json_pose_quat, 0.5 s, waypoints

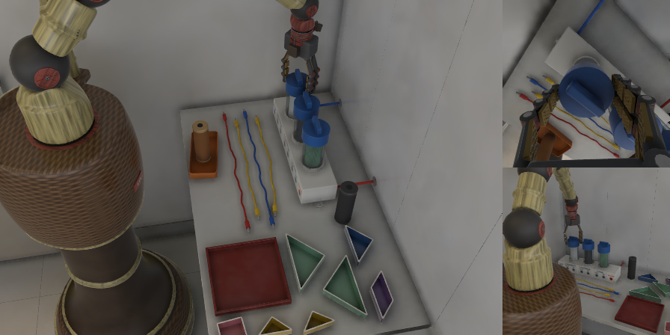R 582 462 212, 1 0 -100, 90 -44 1, 82. Camera 693 -829 1273, -13 65 -75, 98 20 0
{"arm": {"position": [0.582, 0.462, 0.212], "rotation": [0.001, 0.849, 0.528, 0.003], "gripper": 0.082}}

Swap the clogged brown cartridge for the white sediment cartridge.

{"arm": {"position": [0.582, 0.462, 0.223], "rotation": [0.002, 0.853, 0.521, 0.005], "gripper": 0.094}}
